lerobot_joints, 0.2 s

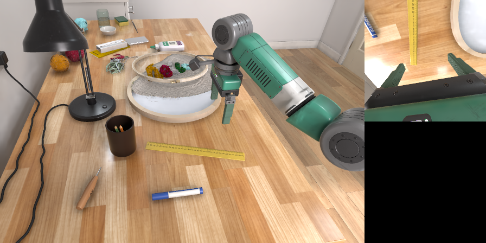R joints 40 22 17 93 -7 -114 -59, 294 -397 143, 0 0 -100, 0 -100 0, 110. Torso joints 331. Camera 526 176 585, -16 -75 -64, -98 18 4
{"j1.pos": 40.2, "j2.pos": 22.2, "j3.pos": 17.1, "j4.pos": 93.2, "j5.pos": -7.0, "j6.pos": -114.4, "j7.pos": -58.9, "grip.pos": 100, "t1.pos": 330.6}

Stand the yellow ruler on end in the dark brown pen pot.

{"j1.pos": 39.1, "j2.pos": 21.9, "j3.pos": 17.0, "j4.pos": 90.7, "j5.pos": -6.7, "j6.pos": -111.7, "j7.pos": -56.8, "grip.pos": 65, "t1.pos": 330.5}
